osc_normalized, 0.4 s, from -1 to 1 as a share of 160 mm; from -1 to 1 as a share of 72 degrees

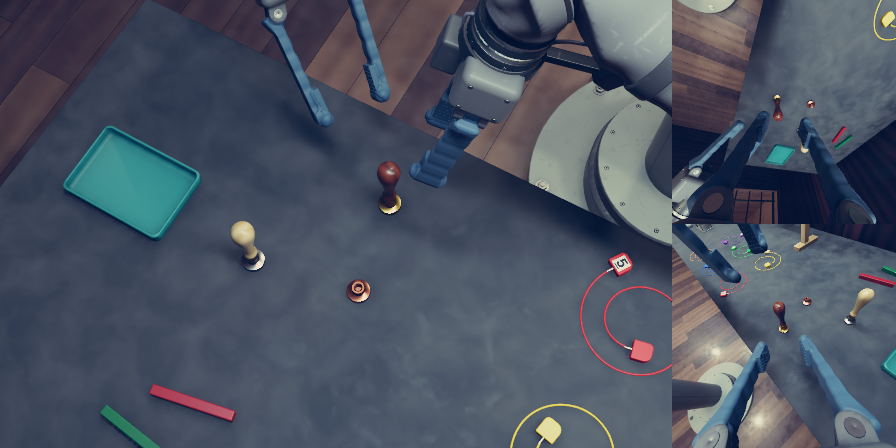R 622 -68 86, 7 76 -64, 100 -9 0, 48. L 596 57 163, 27 -10 -96, 71 69 13, 48. Camera 840 388 945, -14 -36 -92, -86 50 -6

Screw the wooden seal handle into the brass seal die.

[0.000, 0.000, 0.000, 0.000, 0.000, 0.000, 0.22, 0.001, 0.005, -0.002, 0.000, -0.003, 0.000, 0.23]
